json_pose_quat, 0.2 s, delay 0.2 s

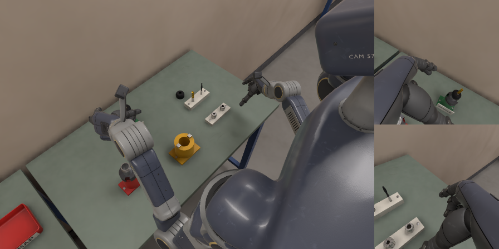R 398 -328 149, 48 29 -83, 52 -85 0, 72, tips 15 -12 123, 15 105 124, 6 44 75, -10 40 66, -22 39 60. L 531 161 360, 46 -64 -62, -76 -65 10, 96, tips 15 12 123, 23 -106 124, 6 -106 125, -10 -40 66, -22 -39 60. Base. Camera 56 350 962, 40 -40 -82, -72 -69 -1
{"right": {"position": [0.398, -0.328, 0.149], "rotation": [0.078, -0.920, -0.260, -0.284], "gripper": 0.072, "thumb": [0.015, -0.012, 0.123], "index": [0.015, 0.105, 0.124], "middle": [0.006, 0.044, 0.075], "ring": [-0.010, 0.040, 0.066], "little": [-0.022, 0.039, 0.060]}, "left": {"position": [0.531, 0.161, 0.360], "rotation": [0.224, 0.826, -0.356, 0.375], "gripper": 0.096, "thumb": [0.015, 0.012, 0.123], "index": [0.023, -0.106, 0.124], "middle": [0.006, -0.106, 0.125], "ring": [-0.010, -0.040, 0.066], "little": [-0.022, -0.039, 0.060]}, "base": [0.000, 0.000, 0.000]}

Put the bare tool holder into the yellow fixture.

{"right": {"index": [0.015, 0.106, 0.124], "little": [-0.021, 0.039, 0.060]}, "left": {"position": [0.500, 0.199, 0.300], "rotation": [0.184, 0.861, -0.306, 0.362], "ring": [-0.010, -0.040, 0.067], "little": [-0.021, -0.039, 0.059]}}
